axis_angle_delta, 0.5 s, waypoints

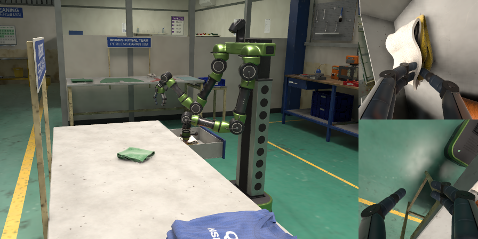R 484 -488 903, 0 0 -100, -53 85 0, 50, tips 0 -34 145, 12 33 146, -12 33 147. L 412 -46 695, -22 -68 -70, 21 66 -72, 2, tips 0 10 146, 12 -9 147, -12 -9 147. Base. Camera 1231 2202 1441, -31 -92 -23, -95 32 1

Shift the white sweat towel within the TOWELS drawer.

right position: 0.0 0.0 0.0; gripper: 5.0; thumb: 0.0 0.0 0.0; index: 0.0 0.1 0.0; middle: 0.0 0.1 0.0
left position: 0.5 -0.5 2.2; rotation: 0.04 -0.76 -0.65 0.1; gripper: 0.0; thumb: 0.0 -2.8 -1.6; index: 0.0 2.3 -1.1; middle: 0.0 2.2 -1.1
base: 0.0 0.0 0.0
